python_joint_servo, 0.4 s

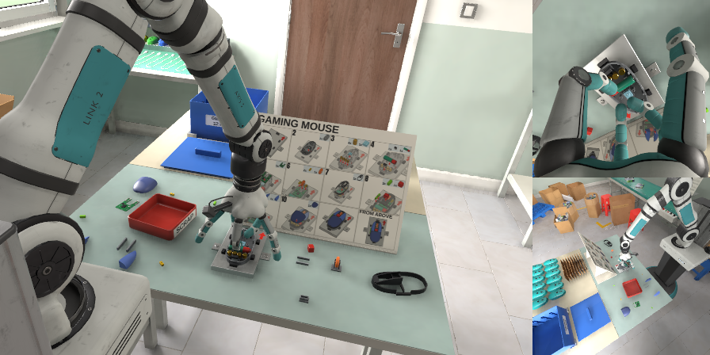R joints 21 30 116 4 35 -25, 494 -160 52, -1 4 -100, 100 1 0, 22, tips 0 -23 135, 92 -30 144, 10 14 133, -10 14 133, -91 -30 144. Torso joints 686. Base. Camera -242 -345 659, 85 16 -50, 22 -97 7
arm.servo_j([0.375, 0.523, 2.033, 0.066, 0.606, -0.443])
arm.gripper.move(0.022)
arm.move_thumb(0.000, -0.023, 0.135)
arm.move_index(0.092, -0.030, 0.144)
arm.move_middle(0.010, 0.014, 0.133)
arm.move_ring(-0.010, 0.014, 0.133)
arm.move_little(-0.091, -0.030, 0.144)
torso.move(0.686)
base.move(0.000, 0.000, 0.000)

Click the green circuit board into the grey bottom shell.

arm.servo_j([0.375, 0.500, 2.034, 0.064, 0.627, -0.441])
arm.gripper.move(0.020)
arm.move_thumb(0.000, -0.018, 0.134)
arm.move_index(0.112, -0.036, 0.130)
arm.move_ring(-0.011, 0.013, 0.133)
arm.move_little(-0.110, -0.036, 0.132)
